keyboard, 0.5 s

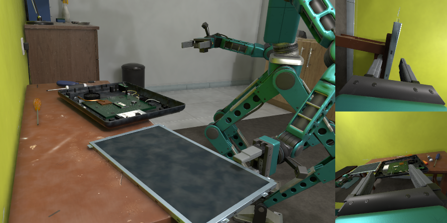R 124 122 1350, -68 7 -73, -73 7 68, 94. L 189 343 578, -82 6 -57, -5 -100 -4, 47. Camera 354, 1 33 94, 100 -4 0

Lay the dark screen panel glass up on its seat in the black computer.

L> a56 r4 w62 i1 e11 z12
